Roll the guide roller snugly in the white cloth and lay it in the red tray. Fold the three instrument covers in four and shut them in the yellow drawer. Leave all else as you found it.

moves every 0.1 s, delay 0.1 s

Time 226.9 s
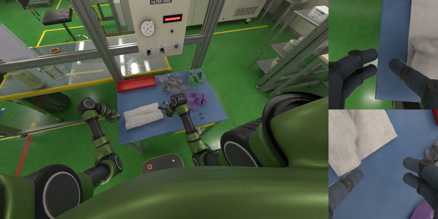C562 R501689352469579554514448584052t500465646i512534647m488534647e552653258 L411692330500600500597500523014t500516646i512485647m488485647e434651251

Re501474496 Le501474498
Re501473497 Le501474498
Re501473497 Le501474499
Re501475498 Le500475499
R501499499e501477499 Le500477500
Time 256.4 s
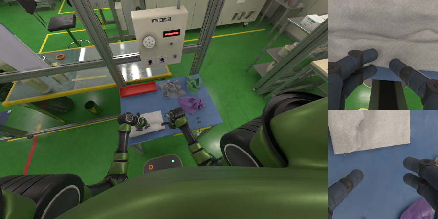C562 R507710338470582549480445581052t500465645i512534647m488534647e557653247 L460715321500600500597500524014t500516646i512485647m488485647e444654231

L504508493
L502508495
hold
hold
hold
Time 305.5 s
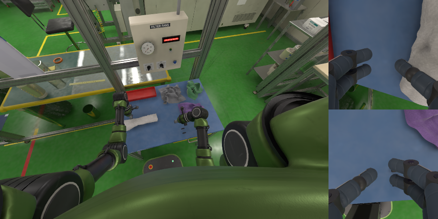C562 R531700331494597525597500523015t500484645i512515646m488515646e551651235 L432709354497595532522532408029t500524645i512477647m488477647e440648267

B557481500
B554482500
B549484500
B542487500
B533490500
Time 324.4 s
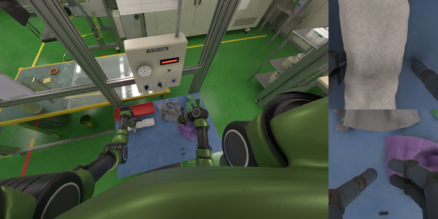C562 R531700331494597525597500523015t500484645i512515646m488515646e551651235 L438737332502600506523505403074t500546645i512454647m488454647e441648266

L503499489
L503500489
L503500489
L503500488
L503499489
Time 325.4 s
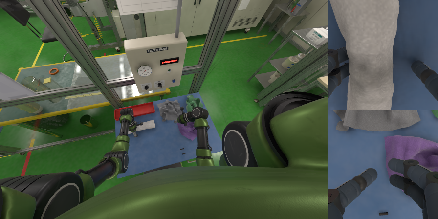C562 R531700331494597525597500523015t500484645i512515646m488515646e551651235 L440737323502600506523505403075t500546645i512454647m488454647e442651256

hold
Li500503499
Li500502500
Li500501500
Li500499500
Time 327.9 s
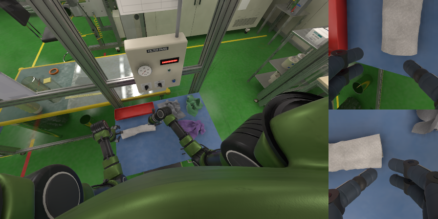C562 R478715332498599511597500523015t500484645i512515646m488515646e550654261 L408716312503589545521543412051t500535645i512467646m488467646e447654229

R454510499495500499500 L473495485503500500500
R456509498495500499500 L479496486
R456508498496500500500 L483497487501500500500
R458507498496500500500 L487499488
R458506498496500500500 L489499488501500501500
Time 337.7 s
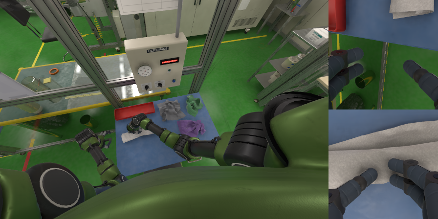C562 R443728319500600500597500524014t500484646i512515647m488515646e529650275 L395714303503587549521547414051t500535645i512467646m488467646e449654228

R503502494
R504502491
R504502489m500501501
R504502488
R504502488m500499500
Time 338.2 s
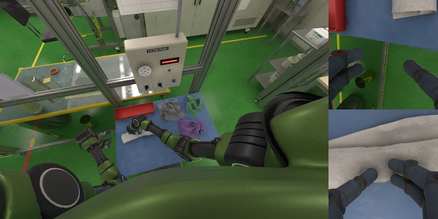C562 R443728316499600500597501524014t500484645i512515647m488516647e530651273 L395714303503587549521547414051t500535645i512467646m488467646e449654228

R504502488
R504502488
R504502488
R504501488
R504501489i500501501
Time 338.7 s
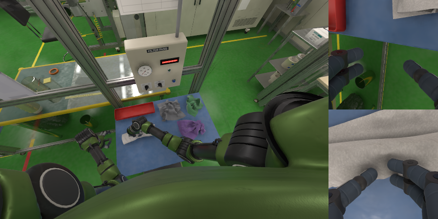C562 R444728311500600500597500524014t500483646i512514646m488515647e533652271 L395714303503587548521547414051t500535645i512467646m488467646e449654228

R504501489i500502501
R504501488t500501499
R504501488
R504501488i500502501
R504501489i500502501
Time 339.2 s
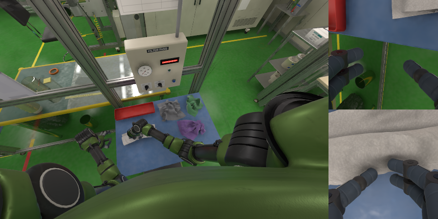C562 R446728307500600500597500524014t500484645i512514646m488515647e535652269 L395714303503587549521547414051t500535645i512467646m488467646e449654228

R503500489i500502501
R503499489
R503499490i500499500
hold
hold
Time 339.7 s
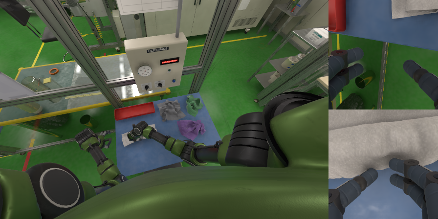C562 R447728303500600500597500524014t500484645i512515647m488515647e538653267 L395714303503587549521547414051t500535645i512467646m488467646e449654228

hold
hold
R499495504500501500500
R498491508
R497490513
R497493515
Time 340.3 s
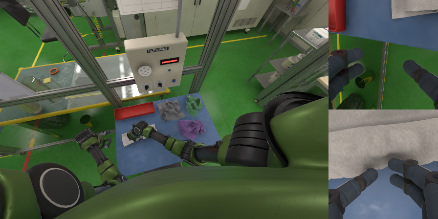C562 R446726305500600500597500523014t500484645i512515647m488515647e537653268 L395714303503587549521547414051t500535645i512467646m488467646e449654228

R497498515
R498502513
R499505509
R499506505
hold
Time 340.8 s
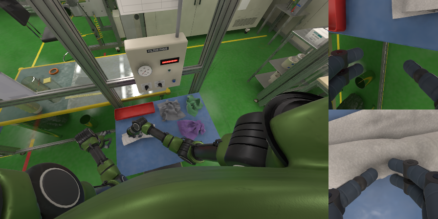C562 R445727310500600500597500523014t500484645i512515647m488515647e534652270 L395714303503587548521547414051t500535645i512467646m488467646e449654228

hold
R501500500
hold
hold
R501501499
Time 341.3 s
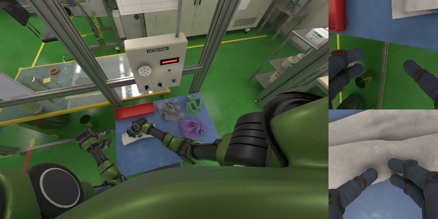C562 R445727311500600500597500523014t500484645i512515647m488515647e533652270 L395714303503587548521547414051t500535645i512467646m488467646e449654228

Ri500501500
R501502499
R501502499i500501500
hold
Rt500499501i500501500
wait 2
R502502496
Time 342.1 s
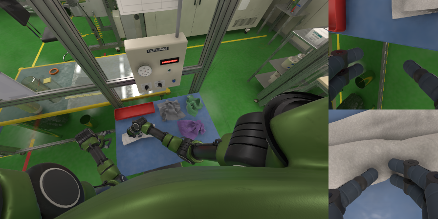C562 R444728311500600500597500523014t500485645i512515646m488515647e533652271 L395714303503587549521547414051t500535645i512467646m488467646e449654228

R503502492i500501501
R504502489t500498501
R505502488
R504502489
R504502489
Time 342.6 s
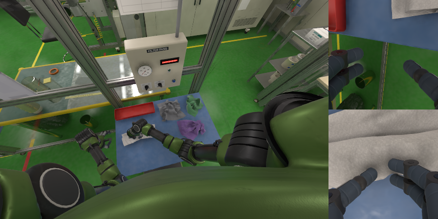C562 R445728307500600500597500523015t500483646i512515646m488515647e535652269 L395714303503587549521547414051t500535645i512467646m488467646e449654228

R503501489t500500499
R504501489
R504501489
R504501489
R503501489
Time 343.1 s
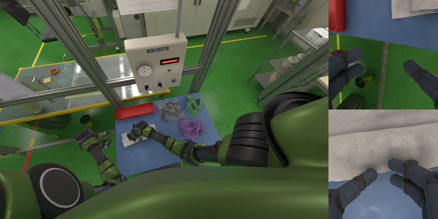C562 R447728303500600500597500523015t500483645i512515647m488515647e537653267 L395714303503587548521547414051t500535645i512467646m488467646e449654228

R503500489i500501501
R503500489
R504499489i500499500
R504500489i500499499
R503499489
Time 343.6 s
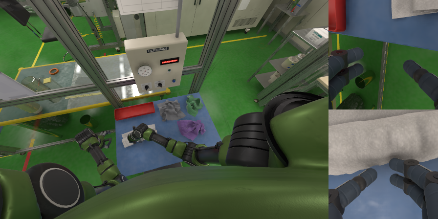C562 R448728299500600500597500523015t500483645i512515647m488515647e540653265 L395714303503587549521547414051t500535645i512467646m488467646e449654228

R503499489
R503499490
R503500492
hold
hold
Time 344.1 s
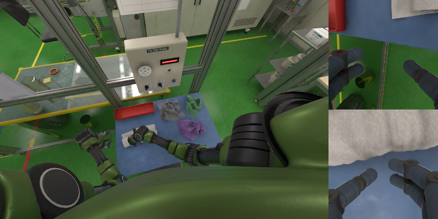C562 R448728296500600500597500523015t500483645i512515646m488515647e542654264 L395714303503587548521547414051t500535645i512467646m488467646e449654228

hold
R503494500
R506490502
R511487505
R516487508499500500500
R522489514498500499500
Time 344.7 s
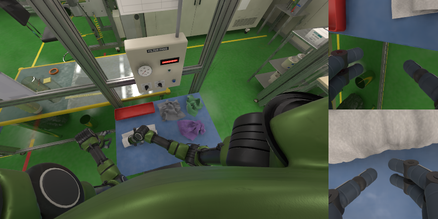C562 R450725297500600500597500523015t500483645i512515646m488515647e544654263 L395714303503587549521547414051t500535645i512467646m488467646e449654228

R528491519497500499500
R533493525496500499500
R536494528496500499500
R538494529496500499500
R538494529496500499500
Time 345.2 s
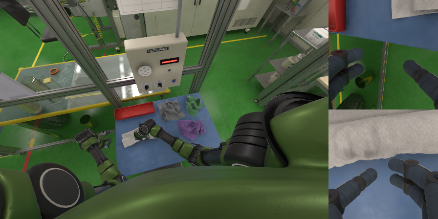C562 R462722306501600495597500523015t500483645i512515646m488515647e548654262 L395714303503587548521547414051t500535645i512467646m488467646e449654228

R539494529496500499500
R539495529496500498500
R539495530496500498500
R536495528496500498500
R526496520497500499500
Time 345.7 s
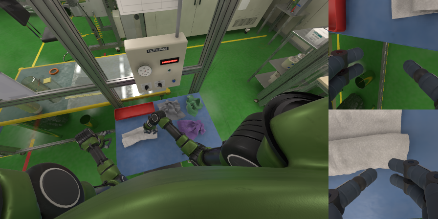C562 R480720319503599488597500523015t500483645i512515646m488515647e549654263 L395714303503587549521547414051t500535645i512467646m488467646e449654228

hold
hold
R501499500
hold
hold
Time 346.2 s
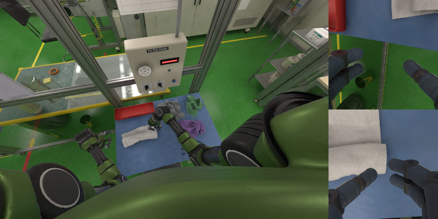C562 R483719322503599486597500523015t500483645i512515646m488515647e548654264 L395714303503587549521547414051t500535645i512467646m488467646e449654228

R493501498501500500500
R486501496502500500500
R480502495503500501500
R479501494
R479502494503500501500
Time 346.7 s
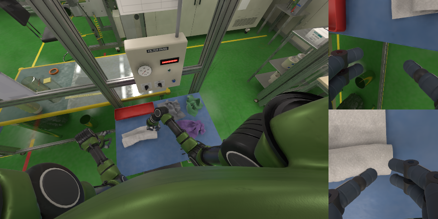C562 R478720321503599489597500523015t500483645i512515646m488515647e547654264 L395714303503587548521547414051t500535645i512467646m488467646e449654228

R479501494
R479501494503500501500
R479501495503500501500
R479502494503500501500
R479502494503500501500
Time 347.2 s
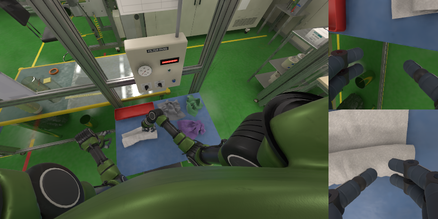C562 R469720319502600492597500523015t500483645i512515646m488515647e545654266 L395714303503587548521547414051t500535645i512467646m488467646e449654228

R479502494503500501500
R478501494503500501500
R478501495503500501500
R479501494503500501500
R479502494503500501500
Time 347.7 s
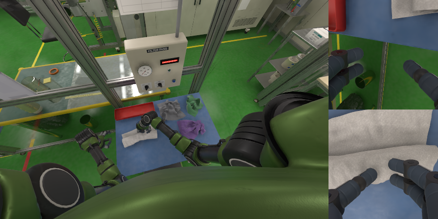C562 R460721317501600496597500523015t500483645i512515646m488515647e541653268 L395714303503587548521547414051t500535645i512467646m488467646e449654228

R479502494503499501500
R478503494
R478504493502500501500
R479506493
R480507493
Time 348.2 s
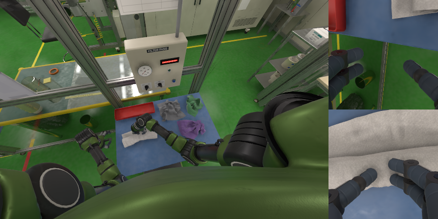C562 R451723315501600500597500524015t500483645i512515646m488515647e536652270 L395714303503587548521547414051t500535645i512467646m488467646e449654228

R484508493
R487508495
R492509496
R495508497
R498505499
